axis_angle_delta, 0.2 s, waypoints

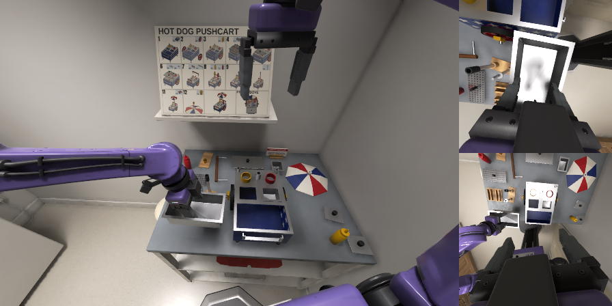R 418 -160 539, 0 0 -100, 0 -100 0, 94. L 387 39 204, -6 -20 -98, -95 30 0, 61. Base. Head -12 43. Camera 131 -16 656, 71 -15 -68, -21 -98 0

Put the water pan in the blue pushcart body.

right position: 0.0 -0.1 0.0; rotation: 0.89 -0.45 -0.07 0.1
left position: -1.3 -5.7 2.2; rotation: 0.00 0.01 1.00 0.5; gripper: 7.0
base: 0.0 0.0 0.0
